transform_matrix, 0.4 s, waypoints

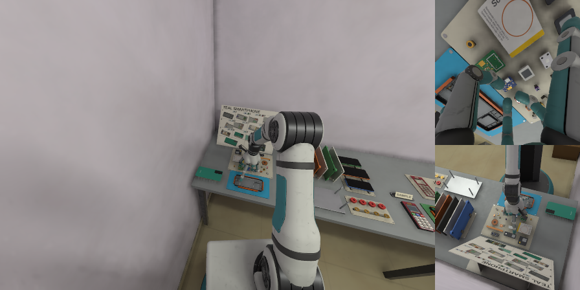R 602 -42 22, 1 -1 -100, -30 -95 0, 28, tips 0 -22 132, 113 -37 129, 13 18 133, -13 18 133, -113 -37 129. Base. Camera 26 184 780, 73 -2 -69, -3 -100 0
matrix: 0.952 -0.305 0.012 0.602 -0.305 -0.952 -0.006 -0.042 0.014 0.002 -1.000 0.022; gripper: 0.028; thumb: 0.000 -0.022 0.132; index: 0.113 -0.037 0.129; middle: 0.013 0.018 0.133; ring: -0.013 0.018 0.133; little: -0.113 -0.037 0.129
base: 0.000 0.000 0.000

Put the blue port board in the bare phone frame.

matrix: 0.952 -0.305 0.014 0.601 -0.305 -0.952 -0.005 -0.041 0.015 0.001 -1.000 0.006; thumb: 0.000 -0.022 0.133
